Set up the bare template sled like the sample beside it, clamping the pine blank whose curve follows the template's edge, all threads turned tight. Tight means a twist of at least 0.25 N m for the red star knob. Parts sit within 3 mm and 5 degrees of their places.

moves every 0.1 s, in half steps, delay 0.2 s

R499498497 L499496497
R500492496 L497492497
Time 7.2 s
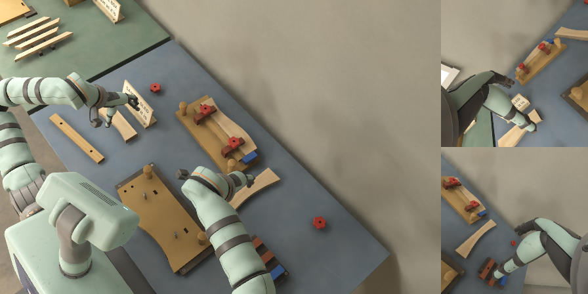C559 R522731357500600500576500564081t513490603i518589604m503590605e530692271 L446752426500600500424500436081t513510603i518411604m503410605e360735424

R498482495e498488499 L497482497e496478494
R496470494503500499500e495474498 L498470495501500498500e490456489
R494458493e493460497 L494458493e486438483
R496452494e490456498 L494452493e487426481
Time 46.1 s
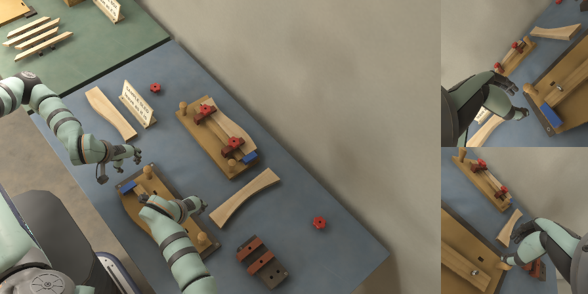C559 R498775360500600500581500559034t513516605i518563605m503563605e507717278 L449779402501600500421501438040t512487605i517434606m504434606e377739440

R599492483498570499500 L454498609
R583494484499558497500 L455498607e414436526
R563494486501544498500 L455496607501498503500t501503500m500498500
R543494491501530498500 L453496606
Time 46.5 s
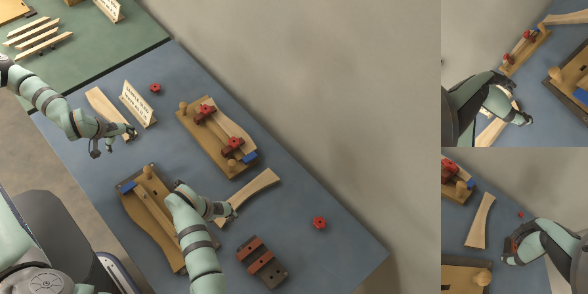C559 R518774357499600500599501515034t513516605i518563605m503563605e507716280 L440779422501600500422501437068t512501604i517420605m504420605e358729448

R522496494499516497500 L453498606500498500500
L453500606
R499496497500500500500 L457514603500498500500
L461534594
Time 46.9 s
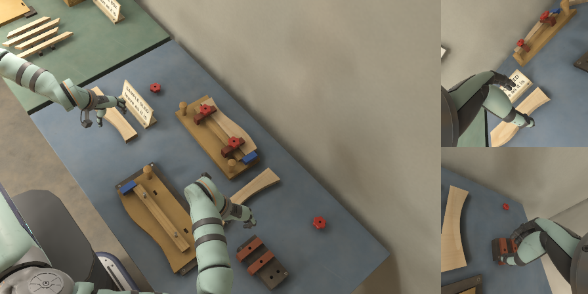C559 R529773355500600500600500490034t513516605i518563605m503563605e508715283 L431779446500600500423500437072t513504604i517419605m504418605e342716450

L473552562
L486562531
L496554509
L498540499
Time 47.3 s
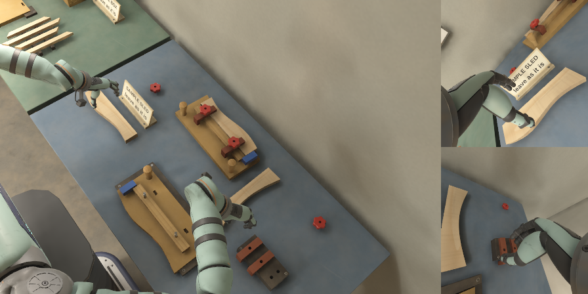C559 R529773355500600500600500490034t513516605i518563605m503563605e508715283 L422788467500600499423500436072t513504604i517419605m504418605e336715449

R499498497 L500520496
hold
hold
hold
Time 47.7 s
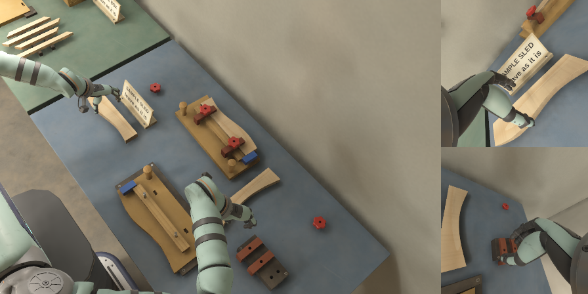C559 R529773355500600500600500490034t513516605i518563605m503563605e508715283 L422796468500600500423500436072t513504604i517419605m504418605e337719448

hold
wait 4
L499504497t500494500i500506500m500505500
L499512497e506504501
L498518499t500494500i500506500m500505500
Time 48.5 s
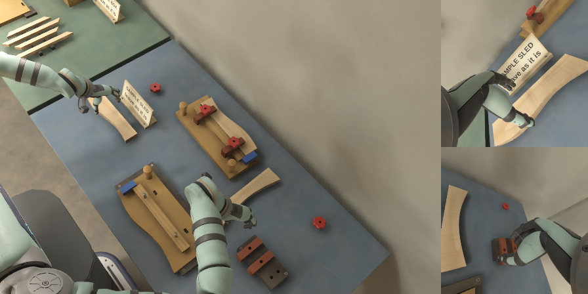C559 R529773355500600500600500490034t513516605i518563605m503563605e508716283 L422796468500600500423500436072t513504604i517419605m504418605e337719448

L498520499t499495500i500506500m500505500
L498522499t499494500i500506500m500505500
L499520497i500506500m500505500
L499514497t500495500i500505500m500505500
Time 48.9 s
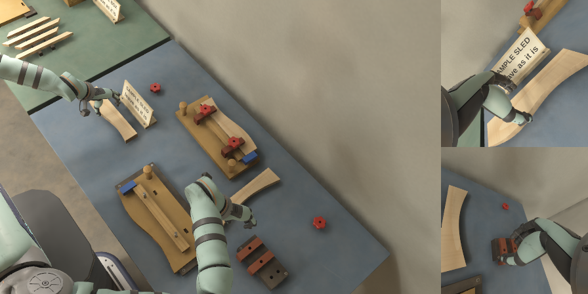C559 R529773355500600500600500490034t513516605i518563605m503563605e508715283 L422801468500600500423500436058t513496604i517427605m504425605e338721448

L498510499t500495500i500505500m500505500
L499504497i501500500m500505500
Lt500501500m500505500
Lt500499500i500501500m499500500
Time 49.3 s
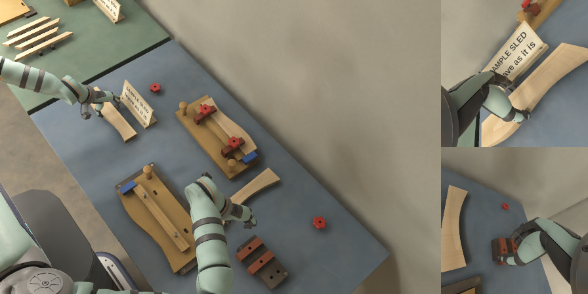C559 R529773355500600500600500490034t513516605i518563605m503563605e508715283 L422805468500600500423500436048t513492604i517432605m504431605e339724447

Lt501491500i500507500m500502500
Lt501481498i499512499m500504499
Lt502476496i499514498m500507498
Lm500507498
Lt501477495i500516497m500509498
Lt501478496
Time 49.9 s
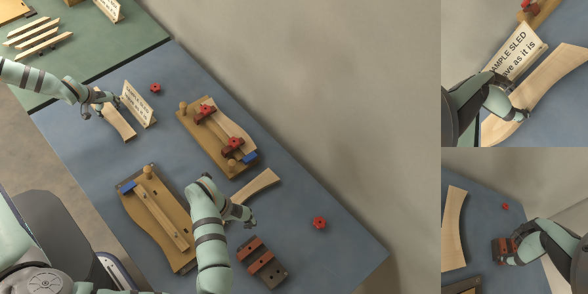C559 R529773355500600500600500490034t513516605i518563605m503563605e508715283 L422805468500600500423500436044t513489604i517433605m503432605e339724447

hold
hold
hold
L499480497
L499460497
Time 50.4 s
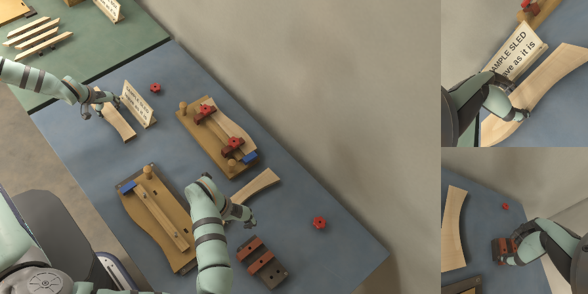C559 R529773355500600500600500490034t513516605i518563605m503563605e508715283 L422805468500600500423500436044t513490604i518433605m503432605e339724447

L501440498
L502422495
L508406477
L516402454
